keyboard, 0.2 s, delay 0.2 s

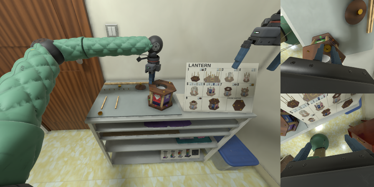R 430 125 349, 0 100 0, 99 0 -16, 110. L 73 290 538, 0 100 0, 47 0 88, 24. Base. Camera 446, 0 59 81, 100 0 0

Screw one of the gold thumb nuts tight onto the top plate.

L> e5 x10
